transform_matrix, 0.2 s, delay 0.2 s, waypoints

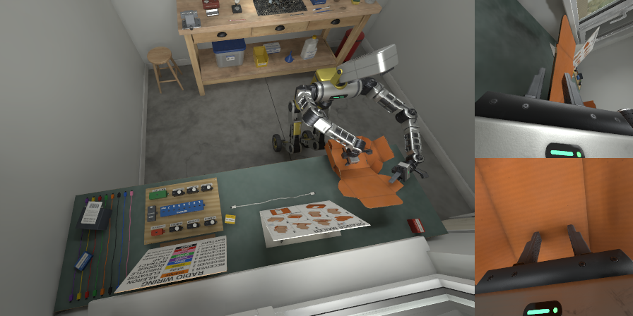R 493 -18 877, 0 22 -97, 100 -1 0, 50. L 690 137 948, 54 -83 -15, -47 -44 77, 32. Base. Camera 840 -761 1941, -39 5 -92, 14 99 0
right matrix: 0.008 1.000 0.005 0.493 0.975 -0.009 0.223 -0.018 0.223 0.003 -0.975 0.877; gripper: 0.050
left matrix: 0.700 -0.468 0.539 0.690 0.346 -0.439 -0.830 0.137 0.624 0.767 -0.146 0.948; gripper: 0.032
base: 0.000 0.000 0.000

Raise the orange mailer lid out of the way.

right matrix: 0.016 1.000 -0.004 0.492 0.975 -0.015 0.220 -0.018 0.220 -0.007 -0.975 0.864
left matrix: 0.538 -0.746 0.392 0.650 0.183 -0.350 -0.919 0.143 0.823 0.566 -0.052 0.988; gripper: 0.020
